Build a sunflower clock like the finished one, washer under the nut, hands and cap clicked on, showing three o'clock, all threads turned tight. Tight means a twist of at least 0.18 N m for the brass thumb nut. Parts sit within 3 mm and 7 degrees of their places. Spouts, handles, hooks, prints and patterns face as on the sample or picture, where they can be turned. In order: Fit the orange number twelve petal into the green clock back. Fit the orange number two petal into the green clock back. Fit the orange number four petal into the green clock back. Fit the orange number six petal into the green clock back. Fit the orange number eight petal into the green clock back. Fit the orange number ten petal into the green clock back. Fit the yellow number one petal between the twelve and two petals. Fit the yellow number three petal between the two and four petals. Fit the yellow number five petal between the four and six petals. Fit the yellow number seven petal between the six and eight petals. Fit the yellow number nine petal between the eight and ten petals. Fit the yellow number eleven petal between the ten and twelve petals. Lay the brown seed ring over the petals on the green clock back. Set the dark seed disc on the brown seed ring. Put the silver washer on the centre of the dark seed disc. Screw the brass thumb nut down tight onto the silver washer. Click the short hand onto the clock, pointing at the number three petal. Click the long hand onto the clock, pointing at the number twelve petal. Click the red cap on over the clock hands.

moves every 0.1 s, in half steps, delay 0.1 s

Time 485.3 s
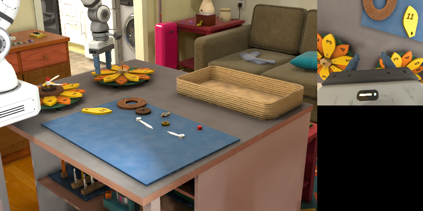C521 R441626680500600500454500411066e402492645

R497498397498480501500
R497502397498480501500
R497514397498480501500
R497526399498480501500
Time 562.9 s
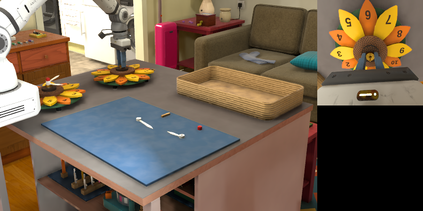C521 R456637739500600500446500584024e412526676

R498500501500536500500
R499500502500566500500
R499500502502590499500
R499500502502606499500
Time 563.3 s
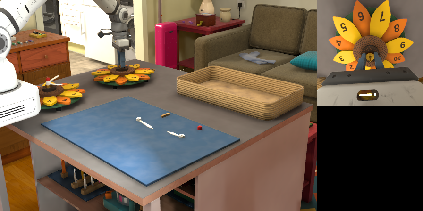C521 R456637739500600500469500595024e412526676

R499500502502612499500
R499500502502612501500
R501500502502612501500
R501500502502614499500
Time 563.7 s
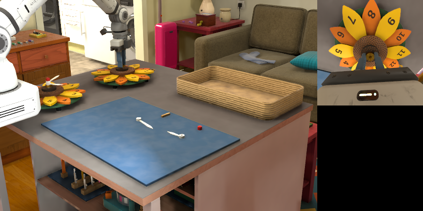C521 R456637739500600500547500588024e412526676

R501500502502612499500
R501500502502612499500
R501500502502612499500
R500500500502612499500
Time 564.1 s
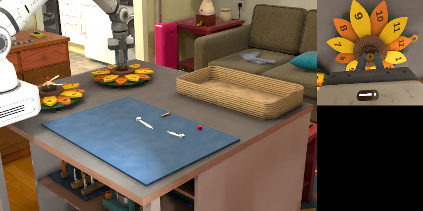C521 R456637739500600500597500524024e412526677

R500500500502612499500
R500500500502612499500
R500500500502612499500
R500500500502612499500
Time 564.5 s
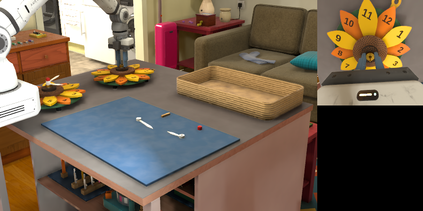C521 R456637739500600500583500445024e412526677

R500500500502612499500
R500500500502612499500
R500500500502612499500
R499500498502612499500
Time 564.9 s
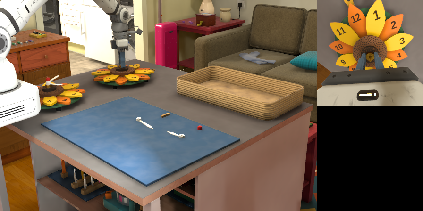C521 R456637739500600500515500401024e412526676

R499500498502612499500
R498500499502612499500
R498500501502612499500
R498500501502612499500
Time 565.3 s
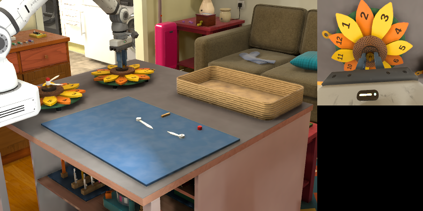C521 R456637739500600499437500422024e412526676

R498500501502612499500
R498500501504606499500
R498500501502590499500
R498500501502564499500
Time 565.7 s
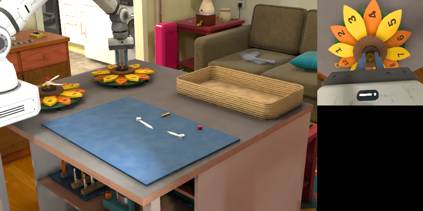C521 R456637739500600500400500492024e412526676

R498500501500532500500
hold
hold
R498500501500500500512
